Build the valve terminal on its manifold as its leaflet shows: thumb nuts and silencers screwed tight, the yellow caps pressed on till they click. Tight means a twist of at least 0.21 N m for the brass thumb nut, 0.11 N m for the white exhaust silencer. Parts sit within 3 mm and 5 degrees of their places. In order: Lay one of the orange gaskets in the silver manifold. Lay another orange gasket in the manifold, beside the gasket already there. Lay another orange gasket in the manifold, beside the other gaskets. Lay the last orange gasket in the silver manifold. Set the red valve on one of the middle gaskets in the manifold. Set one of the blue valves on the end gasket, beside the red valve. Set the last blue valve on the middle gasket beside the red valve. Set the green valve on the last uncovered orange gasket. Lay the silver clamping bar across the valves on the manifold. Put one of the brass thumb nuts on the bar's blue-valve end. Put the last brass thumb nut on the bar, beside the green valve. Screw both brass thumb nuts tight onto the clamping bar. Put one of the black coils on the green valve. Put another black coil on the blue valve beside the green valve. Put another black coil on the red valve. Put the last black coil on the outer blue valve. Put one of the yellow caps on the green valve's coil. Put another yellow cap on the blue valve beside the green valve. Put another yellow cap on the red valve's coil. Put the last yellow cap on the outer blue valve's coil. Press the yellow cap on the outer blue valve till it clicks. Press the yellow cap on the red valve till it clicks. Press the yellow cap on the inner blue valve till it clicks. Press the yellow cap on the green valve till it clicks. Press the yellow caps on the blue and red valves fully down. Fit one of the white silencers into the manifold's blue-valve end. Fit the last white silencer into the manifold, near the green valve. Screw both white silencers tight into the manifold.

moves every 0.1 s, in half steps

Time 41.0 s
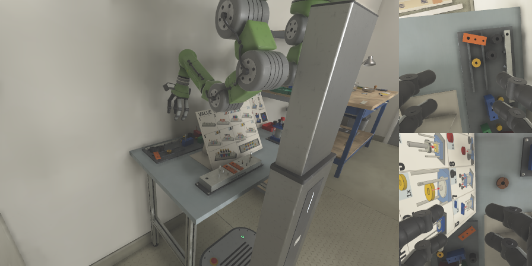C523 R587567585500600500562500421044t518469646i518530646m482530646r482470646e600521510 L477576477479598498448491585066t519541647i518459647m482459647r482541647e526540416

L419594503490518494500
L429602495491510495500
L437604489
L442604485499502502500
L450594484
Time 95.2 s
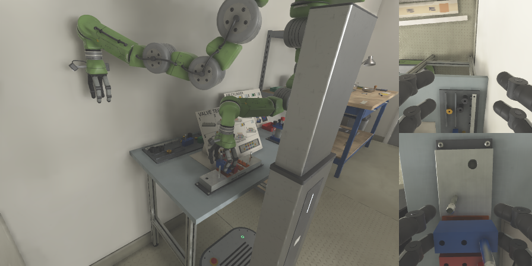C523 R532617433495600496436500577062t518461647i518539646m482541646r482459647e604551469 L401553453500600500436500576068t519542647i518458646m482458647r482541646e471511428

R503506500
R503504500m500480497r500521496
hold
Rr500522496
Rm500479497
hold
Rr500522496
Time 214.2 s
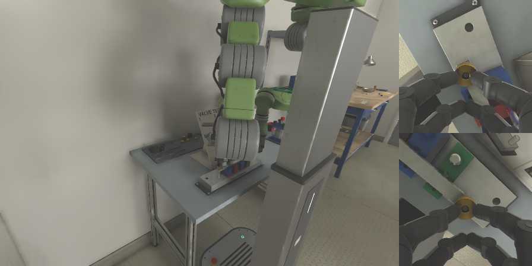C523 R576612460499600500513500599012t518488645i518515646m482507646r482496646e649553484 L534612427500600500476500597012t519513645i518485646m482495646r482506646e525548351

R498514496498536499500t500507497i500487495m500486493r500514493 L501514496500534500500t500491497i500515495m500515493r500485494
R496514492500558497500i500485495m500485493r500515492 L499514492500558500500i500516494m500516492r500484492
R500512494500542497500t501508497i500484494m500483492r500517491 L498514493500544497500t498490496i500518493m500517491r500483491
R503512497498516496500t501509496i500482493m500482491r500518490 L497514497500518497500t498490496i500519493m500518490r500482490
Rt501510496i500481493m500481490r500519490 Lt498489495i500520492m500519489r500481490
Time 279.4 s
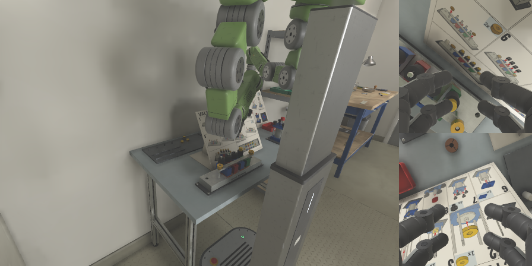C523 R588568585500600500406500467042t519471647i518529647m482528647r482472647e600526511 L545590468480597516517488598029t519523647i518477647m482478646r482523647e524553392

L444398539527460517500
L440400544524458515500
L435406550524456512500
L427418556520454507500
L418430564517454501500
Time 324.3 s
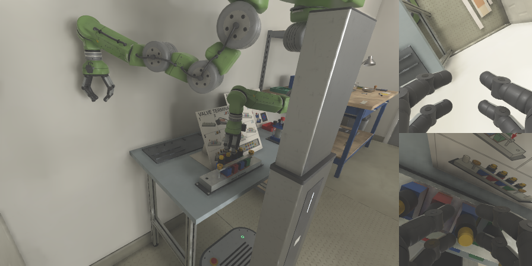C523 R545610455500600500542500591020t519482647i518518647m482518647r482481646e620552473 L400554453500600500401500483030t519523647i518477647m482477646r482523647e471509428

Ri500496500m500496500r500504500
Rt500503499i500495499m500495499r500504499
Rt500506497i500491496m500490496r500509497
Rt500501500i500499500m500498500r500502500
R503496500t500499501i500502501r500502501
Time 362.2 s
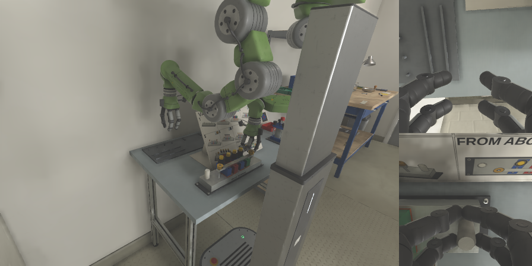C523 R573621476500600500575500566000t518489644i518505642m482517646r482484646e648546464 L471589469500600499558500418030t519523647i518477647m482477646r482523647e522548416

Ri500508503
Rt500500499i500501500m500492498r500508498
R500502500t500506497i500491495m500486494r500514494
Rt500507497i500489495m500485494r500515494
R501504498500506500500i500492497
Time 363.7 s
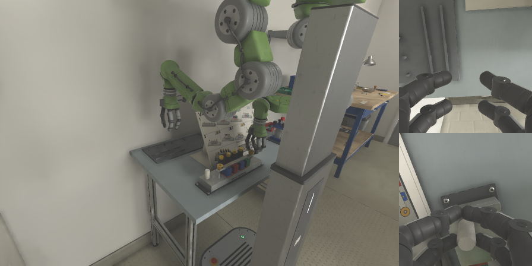C523 R579621475500600500535500406000t518490644i518503642m482517645r482485646e654547462 L471589469500600500558500418030t519523647i518477647m482477646r482523647e522548416

R505500491498568499500t500494502i500508504m500498500r500502500
R503502497498524499500i500508503
Rt500500499i500501500m500492498r500508498
Rt500507498i500491496m500485495r500514495
Rt500507497i500490495m500485494r500515494
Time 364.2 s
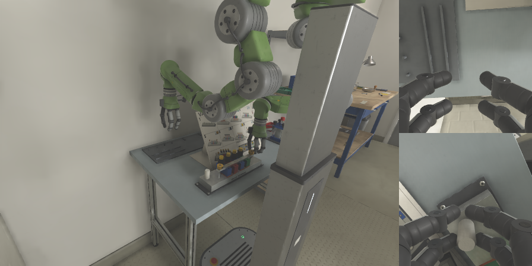C523 R580621474500600500516500401004t518488644i518507644m482517646r482485646e655547463 L471589469500600500558500418030t519523647i518477647m482477646r482523647e522548416

Rt500502499i500497498m500489496r500510496
R503500500500498500500t500493502i500510503m500498499r500501499
Rt500488504i500518505m500505501r500493501
R501498498501500498500t500488503i500518505m500506501r500492501e500510503 Le500498500
R501498498501502498500i500512502m500506501r500492501
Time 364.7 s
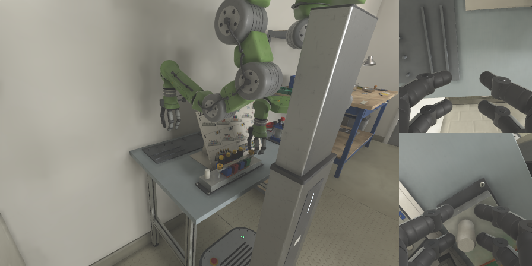C523 R580621474500600500516500401025t518479647i518520646m482521646r482479647e655547464 L471589469500600499558500418030t519523647i518477647m482477646r482523647e522548416

Rt500497500r500496500
Ri500502500m500501500r500499500
hold
L498500499
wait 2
R498500499
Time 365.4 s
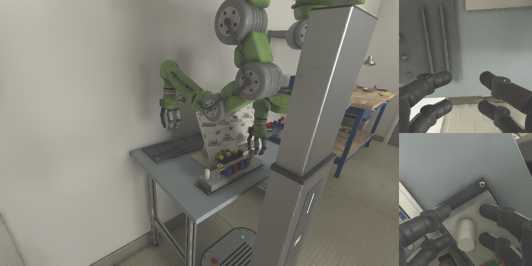C523 R580621474500600500516500401030t518477647i518523647m482523647r482477647e655548464 L471589469500600500558500418030t519523647i518477647m482477646r482523647e522548416

hold
hold
R500472500
R500442500
R502418501500504500500
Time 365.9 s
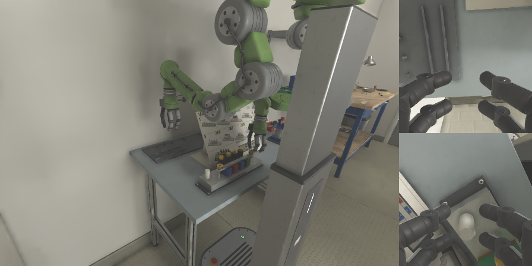C523 R579615474500600500516500401030t518477647i518523647m482523647r482477647e655547464 L471589469500600499558500418030t519523647i518477647m482477646r482523647e522548416

R501404508500514500500
R498414530500544500500
R496432551498572499500
R495450561500586497500
R494464563501590498500
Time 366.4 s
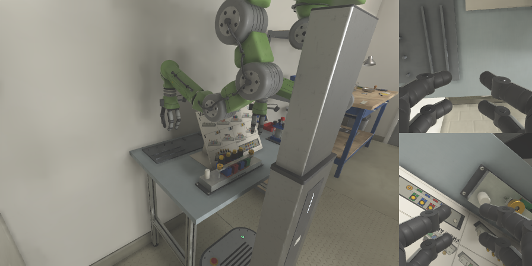C523 R579594484500600499468499405030t518477647i518523647m482523647r482477647e647545450 L471589469500600500558500418030t519523647i518477647m482477646r482523647e522548416

R495472561501586498500
R498474553500574500500
R500484531500544500500
hold
hold
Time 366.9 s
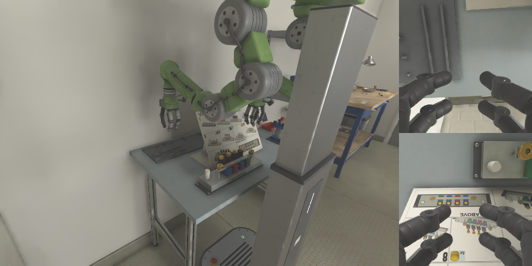C523 R578589495499600499424499435030t518477647i518523647m482523647r482477647e634547446 L471589469500600499558500418030t519523647i518477647m482477646r482523647e522548416

R501500498
B499500500
B493502500
B481505500
B467508499
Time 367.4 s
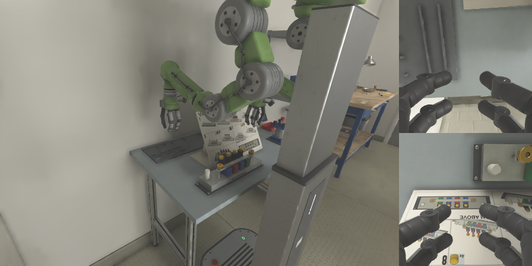C523 R579590493500600499425499434030t518477647i518523647m482523647r482477647e636547443 L472590467500600499558499418030t519523647i518477647m482477646r482523647e524548412

B456511499
B448513499
B444514499
B444514498
B448513498
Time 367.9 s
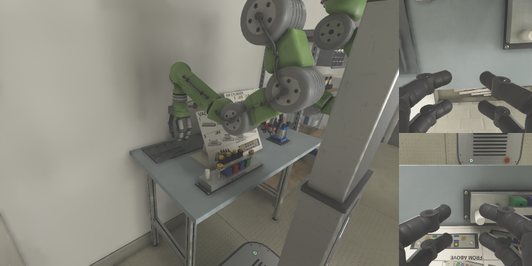C523 R594589464499600500424500435030t518477647i518523647m482523647r482477647e649547417 L486589439499600500557500418030t519523647i518477647m482477646r482523647e537548387

B455511499
B465508500
B478505500
B491502499
hold
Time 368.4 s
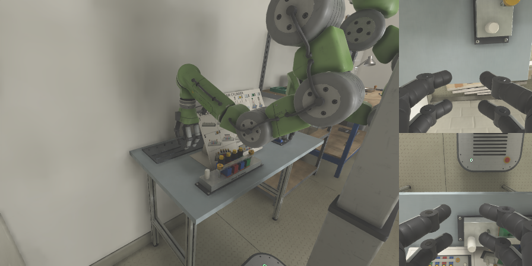C523 R601589449499600500424500435030t518477647i518523647m482523647r482477647e656547402 L493589424500600500557500418030t519523647i518477647m482477646r482523647e544548372

hold
hold
hold
hold
hold
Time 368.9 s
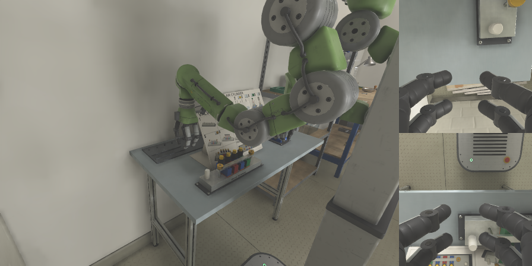C523 R600589451500600500424499435030t518477647i518523647m482523647r482477647e656547402 L493589426500600499557500418030t519523647i518477647m482477646r482523647e544548372

hold
hold
hold
hold
R501510498e500510500 L500510500e500510500
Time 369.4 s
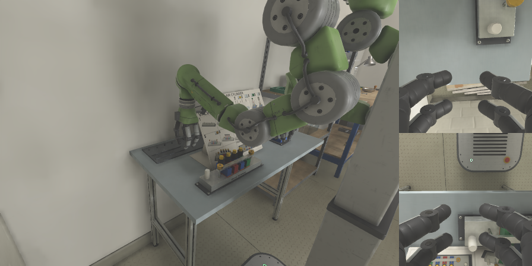C523 R600589450500600500424499435030t518477647i518523647m482523647r482477647e656547402 L493589426500600499557500418030t519523647i518477647m482477646r482523647e544548372

R501526498e500526500 L501526498e500526500
R501540498e500540500 L503540497e500540500
R501548498e500546500 L501546498e501546498
R500550500e501548498 L500548500e500548500
R500542500e500544500 L500544500e500546500
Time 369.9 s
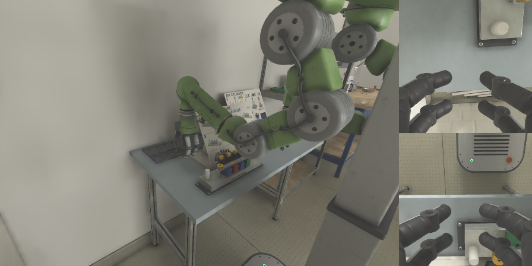C523 R601600450500600500424500435030t518477647i518523647m482523647r482477647e656557401 L493600425500600500557500418030t519523647i518477647m482477646r482523647e544558372

R500530500e499536502 L500532500e500536500
R501514498e499520502 L501514498e500518500
hold
hold
hold
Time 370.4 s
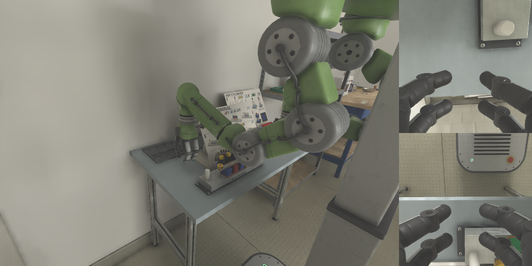C523 R601604450500600500424500435030t518477647i518523647m482523647r482477647e656562401 L493604425500600500557500418030t519523647i518477647m482477646r482523647e544563372

hold
R480504518 L524504493500480500500
R458506538 L548510485500458500500
R440510557 L568516481500442500500
R427512570 L577518478501432498500
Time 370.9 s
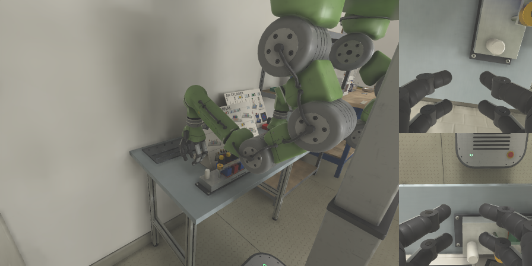C523 R592606458500600499424500435030t518477647i518523647m482523647r482477647e647565409 L502606423499600500577500437030t519523647i518477647m482477646r482523647e550566367

R422512576 L573516480501436498500
R423510574503498500500 L557514485500450500500
R436508562 L530508491500472497500
R452506546 L511502496
R474504525
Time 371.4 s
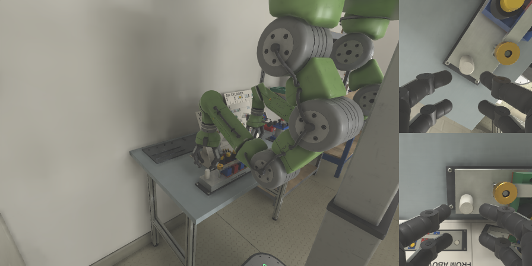C523 R574609476501600500425500434030t518477647i518523647m482523647r482477647e628569427 L514609420500600500595500470030t519523647i518477647m482477646r482523647e555570359

L501500498
hold
hold
hold
hold
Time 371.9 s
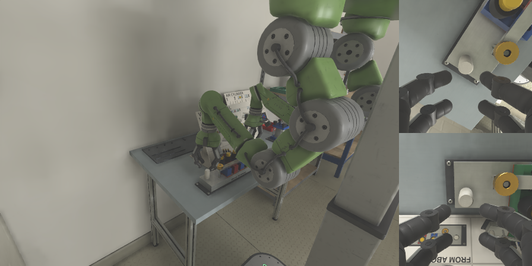C523 R573609477500600500425500434030t518477647i518523647m482523647r482477647e627569427 L514609420500600500595500469030t519523647i518477647m482477646r482523647e555570359

R498526499 L500526500
R500552497499500502500 L501554498
R501556498 L501558498
R501548498 L503546500
R501528498 L501526498
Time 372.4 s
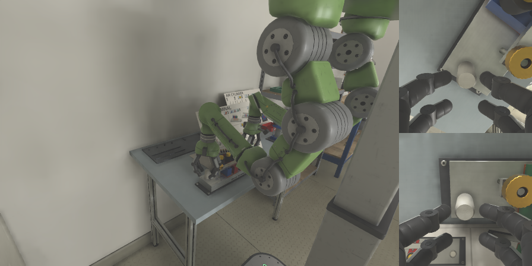C523 R573619477500600499425500434030t518477647i518523647m482523647r482477647e628574426 L514620420501600500595499469030t519523647i518477647m482477646r482523647e556576358

L501508498
hold
hold
hold
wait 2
R503498500
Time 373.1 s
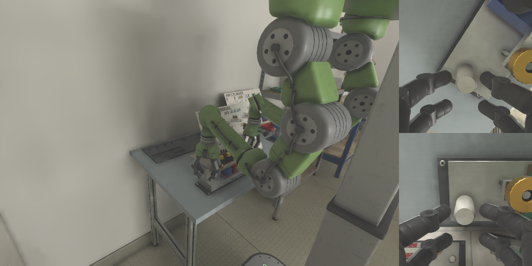C523 R573622477500600500425500434030t518477647i518523647m482523647r482477647e629575426 L515622420501600500595500469030t519523647i518477647m482477646r482523647e556576357

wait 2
R501500498
hold
Rt500505500i500495500m500495500r500505500 Lt500495500i500505500m500504500r500495500
hold
R501498498500502500500t500505500i500495500m500495500r500505500 Lt500495500i500505500m500504500r500495500
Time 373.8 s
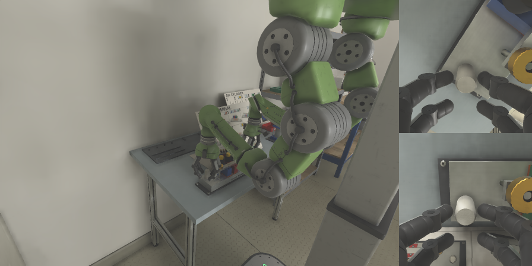C523 R573622477500600500425500434024t518481647i518520647m482520647r482480647e629575426 L515622420501600500595500469023t519519647i518480647m482480646r482520647e556576357

Rt500505500i500495500m500495500r500505500 Lt500495500i500505500m500504500r500495500
R501500498500502500500t500501500i500499500m500499500r500501500 L501498498499502502500t500499500i500504500m500504500r500495500
R503500500500504500500t500513495i500481492m500481492r500519492 L500498497499506502500i500501500m500504500
R506500502500530500500t500524487i500465480m500467481r500533481 L496500502500532500500t500487495i500517493m500515494r500484493
R512500505500574500500t500528485i500460476m500464478r500536478 L491500505501574498500t500476489i500532483m500529485r500471484
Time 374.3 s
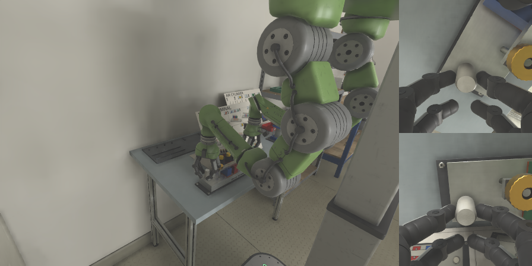C523 R573622477500600500421500438017t518484646i518517646m482509644r482491644e629575426 L514622420500600499593500464020t519518647i518482647m482485646r482514646e556576358

R516498503500604500500t500524487i500464479m500477486r500523486 L488500508502604501500t500473486i500536479m500531482r500469481
R517498501500612500500t500523489i500465481m500478488r500522488e503508497 L488498511502612501500t500477488i500531483m500519489r500481489e495482509
R517498498500614500500t500522489i500467482m500480489r500520489e506506492 L491498514500612500500t499479490i500528486m500516492r500484492e495488506
R518498494500614500500t500522490i500468484m500481490r500519490 L494498516500614500500t499481492i500526488m500514494r500486494
R515496491500614500500t500521490i500469484m500482490r500518490 L499496517500614500500t499482492i500525489m500512494r500488494
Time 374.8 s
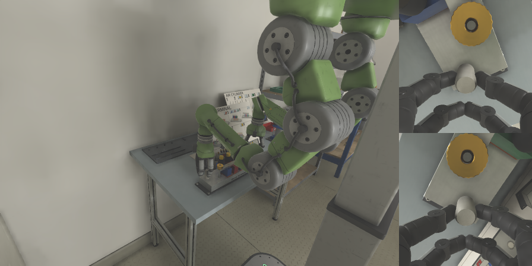C523 R578622477500600500409500542015t518485646i518517646m482505642r482495642e631578424 L512622423500600500511500401016t519516646i518484646m482494642r482505642e554573361

R512498489500612500500t500519491i500470485m500483491r500517491e504508495 L503498515502612501500t500483493i500524490m500511495r500489495e495480506
R511498486500612500500t500519492i500472487m500484492r500516492 L506498515502612501500t500484494i500521491m500509496r500491496e497480503
R508498484500614500500t500518492i500474488m500486493r500514493 L510498513500614500500t500486494i500520491m500508496r500492496e497484503
R506498487500588500500 L510498510500588500500t500487495i500518493m500506497r500494497
R502498494500542500500t500517493i500476489m500488494r500512494 L505498504500542500500t500488496i500516494m500504498r500496498
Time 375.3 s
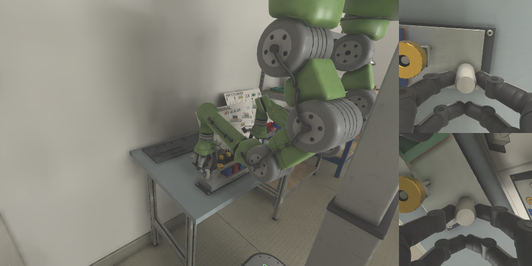C523 R580622474500600500487500599016t518484646i518516646m482505642r482494642e633581422 L513622427500600500422500438016t519516647i518484646m482493643r482505643e553569362

Rt500516493m500489494 Lt500489496i500515495m500503499r500497499
Ri500478490m500489495r500511495 Lt500490496i500514495m500502499r500498499
Rt500515494i500479491m500490496r500510496 Lt499491497i500513496m500501500r500499500
Rt500508497i500489496m500495498r500505498 L500498500500498500500t500495499i500507498r500499500
R502498501500496500500t500501500i500499500m500499500r500501500 L500498500500496500500t500499500i500501500m500501500r500499500
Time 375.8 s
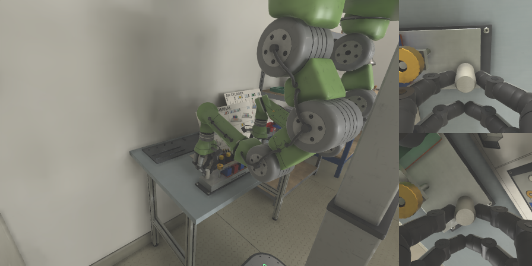C523 R580622474500600500491500600017t518484647i518516646m482506643r482494643e633581422 L513622427500600500420500440018t519516647i518483647m482492644r482506644e553568362

R499498504500468500500t500499500i500501500m500501500r500499500 L498500496500468500500t500501500i500499500m500500499r500500499
R497498510500426500500t500499500i500502500m500501500r500499500 L492500491500424500500t500501499i500499499m500499499r500501499
R494500513500396500500t500498499i500502499m500502499r500498499 L493500486500396500500t500502499i500498499m500498499r500502499
R491500514500388500500t500498499i500502499m500502499r500498499 L496500483500388500500t500503499i500497499m500497500r500503500
R490500510500386500500t500497500i500503500m500503500r500497500 L497498482500386500500t500505500i500495500m500492502r500510502
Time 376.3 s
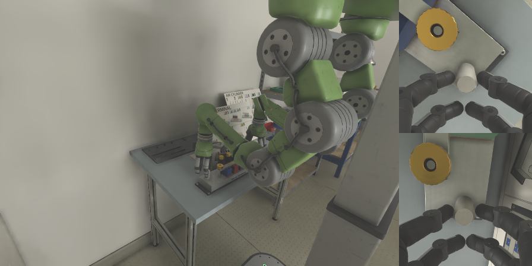C523 R578622477500600500421500562023t518480646i518519646m482508643r482491642e631579424 L511622424500600500488500401024t519520647i518480646m482490643r482508643e554571362

R486498507500386500500t500497500i500502500 L501498480500386500500t500503500i500498500m500490503r500511503
R485498503500386500500t500499501m500507502r500494502e494484508 L505500481500388500500t500501500m500491503r500511503
R484498500500386500500m500509502r500492502 L510500485500388500500m500494502
R485500496500386500500t500501500i500501501m500509503r500491503 L511500486500386500500r500504501
R486500491500388500500m500507502r500493502 L516500487500386500500
